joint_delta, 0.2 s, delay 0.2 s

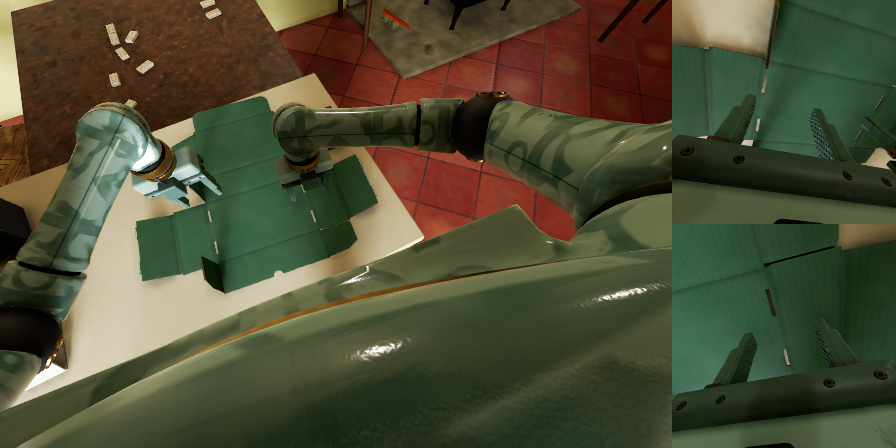R joints 54 21 -80 84 83 -97 94, 434 -86 34, 0 0 -100, -3 -100 0, 69. L joints 40 21 -43 88 84 -117 78, 475 136 93, 1 -15 -99, -4 -99 15, 64. Torso joints 395. Base. Camera 100 -21 627, 36 -15 -92, -38 -93 0

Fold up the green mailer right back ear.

R541505542334529520321431 L443475423500381527546535 B500500500
